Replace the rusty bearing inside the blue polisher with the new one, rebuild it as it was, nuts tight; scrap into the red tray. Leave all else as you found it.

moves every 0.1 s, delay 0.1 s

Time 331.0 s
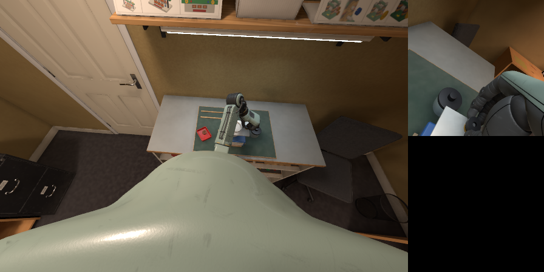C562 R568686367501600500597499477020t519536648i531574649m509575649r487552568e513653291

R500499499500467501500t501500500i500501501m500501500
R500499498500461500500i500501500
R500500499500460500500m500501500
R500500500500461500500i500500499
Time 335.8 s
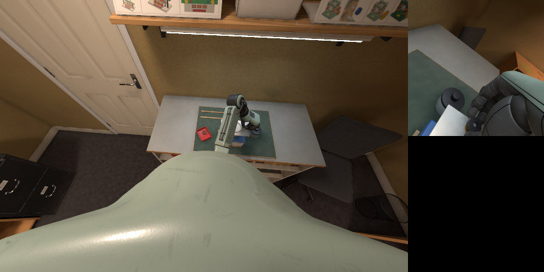C562 R568686367500600499600500501021t520536648i531577649m508576649r487552568e512656286

R500499498501461500500
R500500499501463500500
R501500500501464500500t499501500
R501500500501464500500
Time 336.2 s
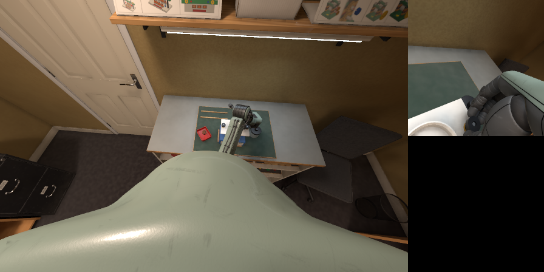C562 R568686367500600499583500555021t521536648i531577649m508576649r487552568e512660275

R500500500501465500500i500499500
R500500500500466500500t499502500
R501500499500466500500
R501500500501465501500
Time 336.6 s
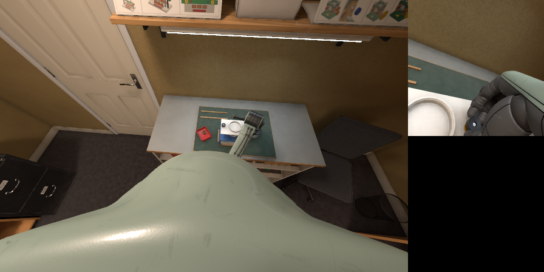C562 R568686367501600499544500590021t520537648i531577650m508577649r487552568e515660272

R501500500500465501500t498501499m500500499
R501500500500465501500
R500500500500464501500
R500500500500462501500
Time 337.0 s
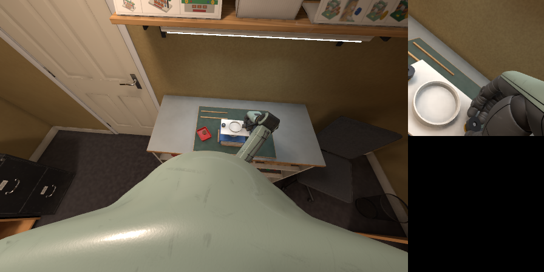C562 R568686367501600500491500600020t519537648i531577650m508577649r487552568e523657276

R501500500500460501500
R501499500500458500500
R500499501499458500500t500497501m500502501r500496512
R500500501499459501500t501504499i499498499m500499500
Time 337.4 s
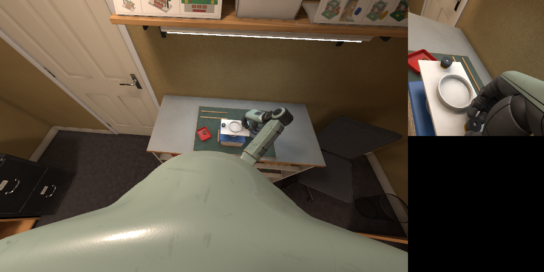C562 R569686367501600500434501575022t519536648i531577650m508577649r487550570e535649286

R500500500499468501500t502514496i498493498m500494498r500498506
R500499500499498500500t503524492i498488497m499489496r500500497
R499499500500526500500t502524492m499490496
R499499499500539500500i498488496r500500497
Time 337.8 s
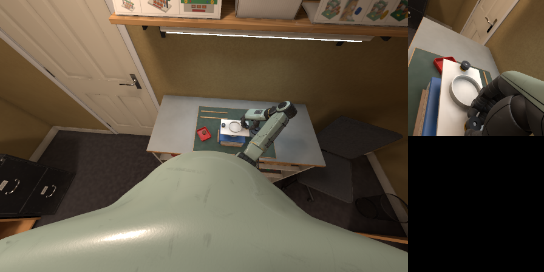C562 R568686367500600500428500570016t520539647i531574649m507574648r487548575e537647288

R499499499500543500500t502523492i498488496m500491497r500500497
R499499500500543500500i498487496r500501497
R500499501500541499500t504523492r500501497
R500499501500539499500m500490496r500501497
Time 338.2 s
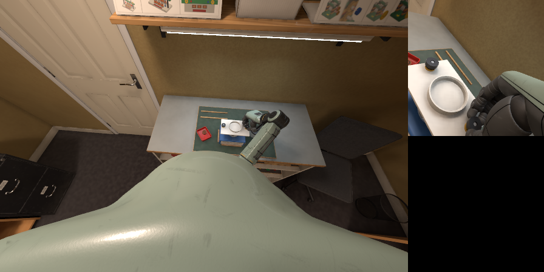C562 R568686367500600499484501599015t518539647i531574649m508574649r487549571e525656277

R500499500501537499500
R500500500501535499500r500501498
R500500501500535499500
R500499501500535500500
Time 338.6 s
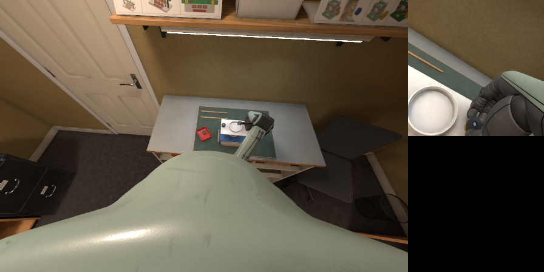C562 R568686367500600500538500592015t519539648i531574649m508574649r487550568e516660272

R500499500500534500500r500502499
R500500500500534499500
R501500500500535499500
R501500500499535500500
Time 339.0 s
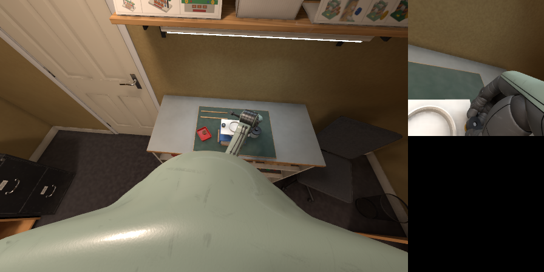C562 R568686367500600500580500561015t519539648i531574649m508574649r487552567e512660273

R501500500499536500500
R501500500500537500500
R501500500500538500500t503523492i498488496m500492497
R501500500499539500500t501511497i499494498m500496498
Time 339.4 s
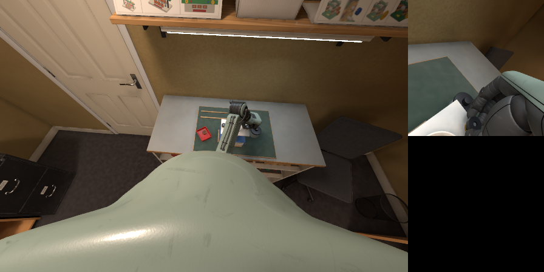C562 R568686367500600501600500509015t519539648i531574649m508574649r487552567e512657283

R501500500499538500500t501500500i500501500m500499500
R501500499499518500500t500499500m500501500
R501500499499487501500i500501500
R500500498499467501500t501500500i500501500m500501500
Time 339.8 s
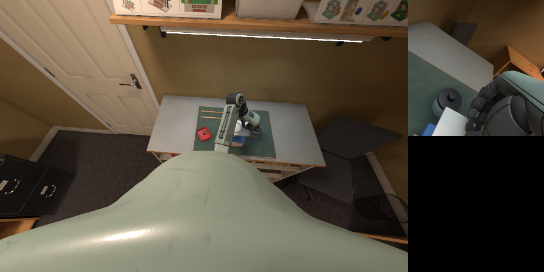C562 R568686367500600500599500487020t519536648i531575650m508575649r487552567e512654288

R500500498500461500500i500502500m500502500
R500500499500461500500
R500500500500462500500t499501499m500501500
R500500500501463500500m500499500
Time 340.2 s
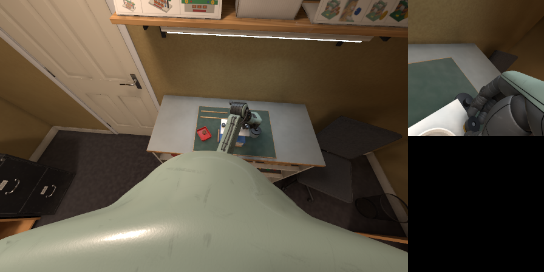C562 R568686367500600499590500543022t519536648i531577650m508577649r487552567e511659277

R500501500501464500500t499501499
R500500499501465501500
R500499499500465501500
R501500500500465500500
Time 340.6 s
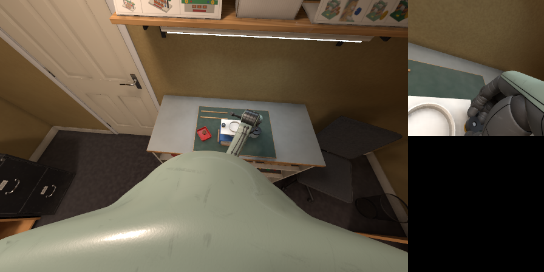C562 R568686367500600499556501583021t519536647i531577650m508577649r487552567e514660272

R501501501501465500500
R500500500501465501500
R500499499500465501500
R501500500500464501500
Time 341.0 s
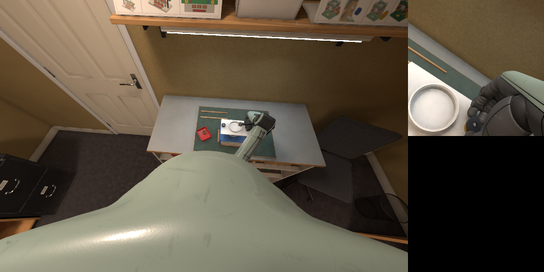C562 R569686367501600500505500600021t519536647i531577650m508576649r487552567e521658274

R500500500500462501500
R500500500500460501500
R501500500500459500500m500499499
R501499501499458500500t501496501i500499500m500502500r500496512
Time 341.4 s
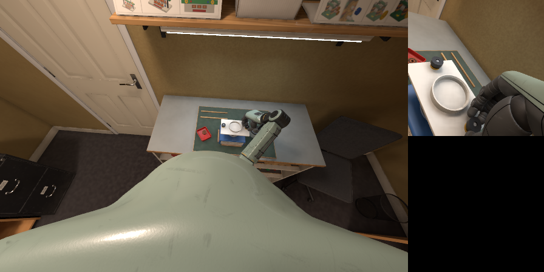C562 R569686367501600500447500585021t519536647i531577650m508576649r487552567e532652283

R500499501499459501500i500496500m500502501
R500499500500465501500m500502501
R500500500500480500500i500496500r500500503
Rt500506499i499498499m500498499
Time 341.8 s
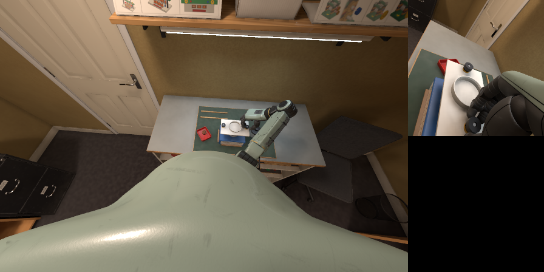C562 R569686367500600500413500550025t519533648i532575650m508578650r487548579e541643293

Rt501516496i498493497m500493497r500501497
Rt502525493i498489496m500489496r500500496
Rt502516495i499491497m500494498
R500499500t502515496r500500497
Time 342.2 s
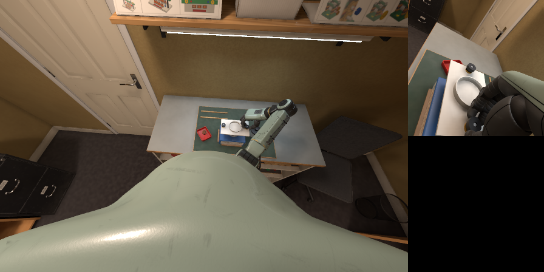C562 R569686367500600500413500550017t519538648i531574649m508575648r487548576e541643294

R499499500500510500500i498490497m500494498r500500497
R500500499500525500500r500500497
R500500499500536500500r500501497
R500500499500542500500t503517495i498490497m499493498r500501497
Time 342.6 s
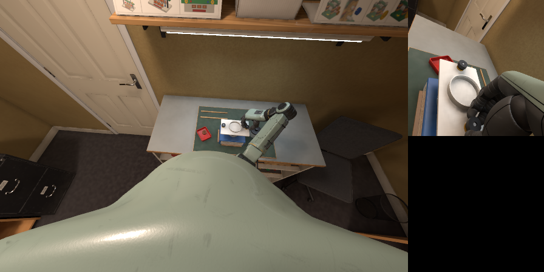C562 R569686367500600499434500575018t519538648i531574649m508575648r487549572e536649287

R500500500500543500500t503521493i498488496m499491497r500501497
R499500500500541499500t504523492i498486495m499490496r500501497
R499500500501539499500
R500500500501537499500t504524492i498485496m500489496r500501498
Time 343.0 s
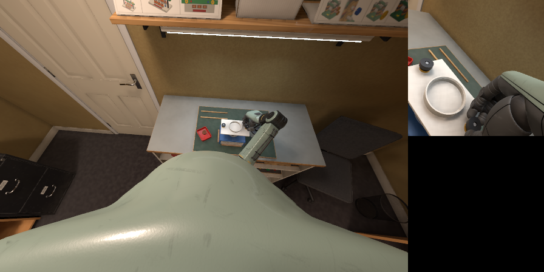C562 R568686367500600500492500600017t519538648i531574649m508574648r487550568e524657276

R500500500500536500500r500501499
R500500500500535500500
R500500500500534500500
R500500500500534500500
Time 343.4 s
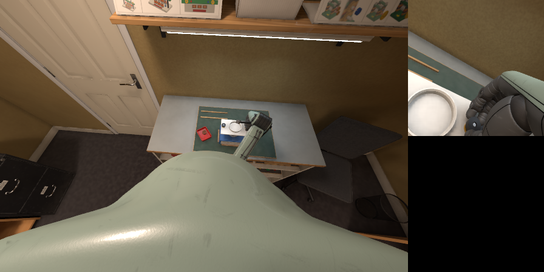C562 R568686367500600500544500590017t519538648i532573650m508574649r487551567e515660271

R500500500500535499500
R500500500500535499500
R500500500499535500500
R500500500499535500500
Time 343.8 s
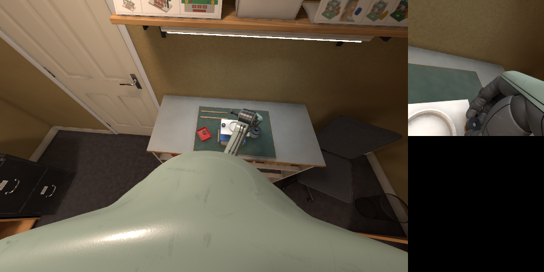C562 R568686367500600500584500555017t519538648i532573650m508574649r487551567e512660274

R500500500500536500500
R500500499500538500500
R500501500499539500500t503518495i497491497m499492497
R500500500499538500500t501505499i499497499m500498499
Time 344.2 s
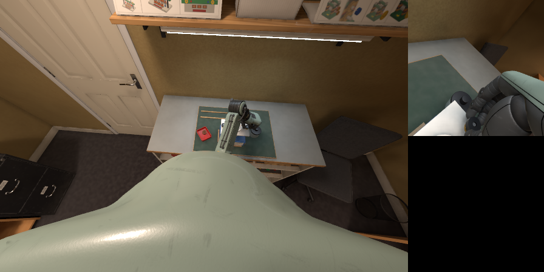C562 R568686367500600500600500501017t519537648i532573650m508574649r487551567e512656285

R500500500499530500500t500499500i501500500m500501500
R500500499499502500500i501500500
R500500499500475500500i500501500m500501500
R500500498500463501500t500500499m500501500
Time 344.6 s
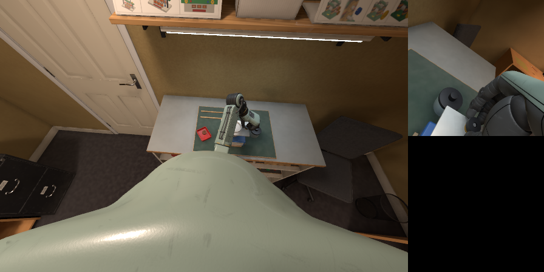C562 R568686367500600500600500493021t519535648i532575651m508576649r487551567e512655287

R500500499500460500500t500499500i500502500m500502500
R500500500501461500500
R500500500501463500500t500499500i499501499m501500500
R500499500501463500500m500499500r500499501
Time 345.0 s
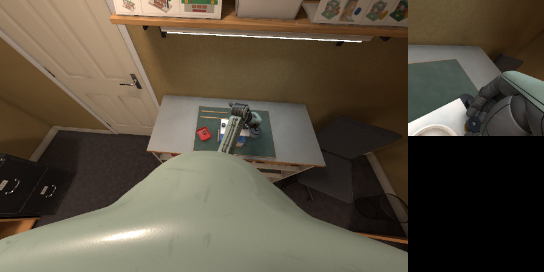C562 R568686367500600499587501549023t519534648i532577650m509577649r487551567e511659275

R501499500501464500500i499502500m500500501r500499504
R501499500501465500500i500502500m499500500r500499504
R501499500501465500500
R500499500501465500500t500500501m500501500r500499503
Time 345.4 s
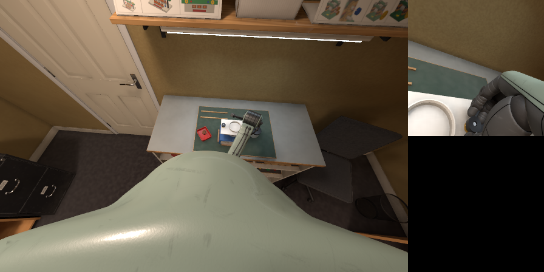C562 R568686367500600499550501587024t519534648i531579650m508577649r487550571e514660272

R500499500501465501500r500499503
R501499500500465501500
R501499500500465500500
R501499501501463500500r500500502
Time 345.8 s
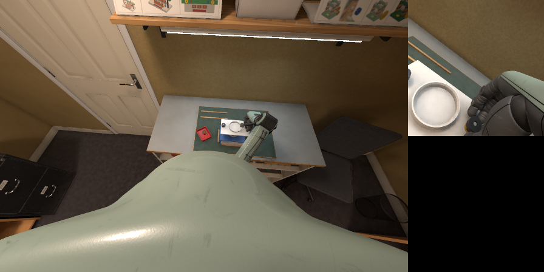C562 R568686367501600499498501600025t519534649i532579650m508578649r487549574e522658275

R501500500500461501500i499500500r500500503
R501500500499460501500r500499504
R501499501500458501500m500501500r500499504
R500499501500458501500t500504500i500496500
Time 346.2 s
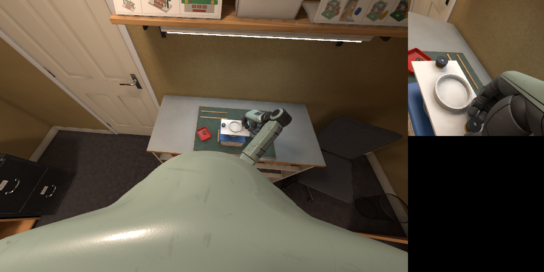C562 R569686367501600500441500580025t519534649i531579650m508578649r487548579e534650285

R500499500499460500500t500505500i500493500
R500499500499472500500t500505500i500495500
R500499500500488501500t500501499i500500499
Rt501511496i499496498m500495498r500501498
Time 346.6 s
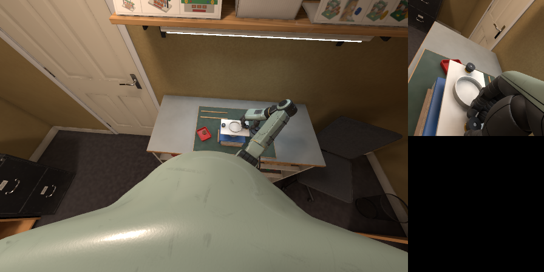C562 R569686367500600500413500549021t520537649i531575650m508579649r487548580e541643293

R500500500t502522493i498491497m499490497r500500496
Rt502519494m499492497
R499499501500509499500t502519494m499492497r500500496
R499500501500523499500t502520493i499491497m500491497r500500497
